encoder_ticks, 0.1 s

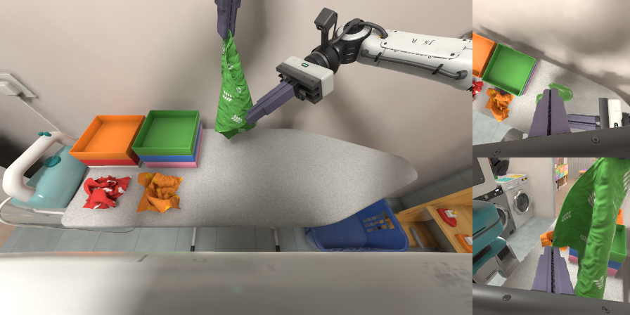R joints 97 40 -100 83 -19 74 103, 430 -32 1097, -40 81 -43, 92 37 -17, 2. L joints 134 2 -103 62 -62 100 -91, 500 19 1244, 25 12 -96, 53 -85 2, 2. Torso joints 385. Base. Head 0 55. Camera 142 0 1343, 57 0 -82, 0 -100 0
3149,2505,906,2993,1828,2886,3218,2,3571,2068,875,2757,1339,3185,1011,2,385,0,0,2048,2049,2673

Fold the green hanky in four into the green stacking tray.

3195,2522,884,3011,1786,2881,3263,0,3558,2080,864,2754,1352,3187,1076,0,385,0,0,2048,2048,2672
